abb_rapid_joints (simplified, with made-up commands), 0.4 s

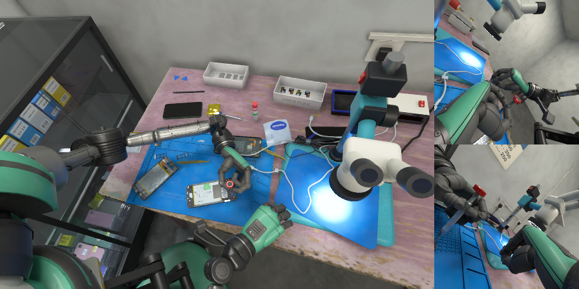R joints 24 21 -61 106 -42 -53 67, 494 46 50, 61 10 -79, 76 24 61, 0, tips 13 40 123, 21 48 125, 4 50 125, -12 51 122, -28 53 109. L joints 34 39 -37 67 130 -87 -18, 411 143 82, -73 -66 -15, -68 74 3, 0, tips 18 -38 106, 19 -54 107, 7 -45 63, -10 -43 56, -22 -41 51. Torso joints 245. Camera 362 -77 694, 13 52 -84, 88 -45 -15
T_ROB_R: MoveAbsJ [23.8,20.6,-61.2,105.9,-41.7,-53.2,66.7], v10, fine, tool0;
T_ROB_R: g_MoveTo 0.0;
T_ROB_R: Set_thumb [13.1,39.7,123.1];
T_ROB_R: Set_index [21.2,48.4,124.9];
T_ROB_R: Set_middle [4.2,49.6,125.0];
T_ROB_R: Set_ring [-12.3,51.0,121.8];
T_ROB_R: Set_little [-27.8,52.8,109.2];
T_ROB_L: MoveAbsJ [33.8,38.9,-37.0,67.3,130.4,-87.1,-18.4], v10, fine, tool0;
T_ROB_L: g_MoveTo 0.0;
T_ROB_L: Set_thumb [18.5,-37.8,105.8];
T_ROB_L: Set_index [18.9,-54.3,107.3];
T_ROB_L: Set_middle [6.8,-45.3,62.8];
T_ROB_L: Set_ring [-10.4,-43.0,56.3];
T_ROB_L: Set_little [-21.8,-41.3,51.1];
Set_torso [245.0];

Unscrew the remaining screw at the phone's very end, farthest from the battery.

T_ROB_R: MoveAbsJ [23.8,20.6,-61.2,105.9,-41.6,-53.2,66.7], v10, fine, tool0;
T_ROB_R: g_MoveTo 0.2;
T_ROB_R: Set_thumb [14.7,42.4,122.7];
T_ROB_R: Set_index [21.2,50.4,124.9];
T_ROB_R: Set_middle [4.3,49.6,124.6];
T_ROB_R: Set_ring [-12.3,50.9,121.8];
T_ROB_R: Set_little [-27.7,53.4,109.2];
T_ROB_L: MoveAbsJ [21.4,44.4,-30.2,79.9,133.7,-71.2,-16.5], v150, fine, tool0;
T_ROB_L: Set_thumb [19.7,-52.7,97.7];
T_ROB_L: Set_index [22.0,-39.5,96.3];
T_ROB_L: Set_middle [6.8,-44.9,63.2];
T_ROB_L: Set_ring [-10.6,-42.6,56.3];
T_ROB_L: Set_little [-21.2,-41.0,51.7];
